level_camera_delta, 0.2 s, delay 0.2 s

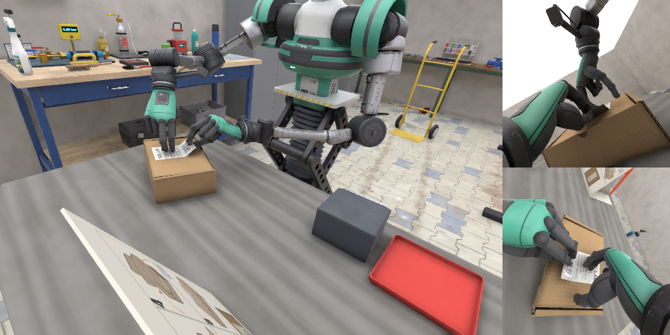R -206 320 690, -2 99 13, 10 14 -99, 59, tips 15 9 125, 24 83 125, 6 83 125, -10 41 66, -21 39 59. L -146 316 683, -78 53 -35, 46 85 25, 0, tips 14 -38 124, 22 -50 125, 7 -51 125, -11 -43 56, -22 -42 51. Base. Camera 409, 3 49 87, 100 -7 0

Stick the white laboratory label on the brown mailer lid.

R501511503504499499504t500500500i502503500m502504502r500500500l500500499 L501494500500500500510t501507499i499491500m500491500r500501501l501501501 B500500500
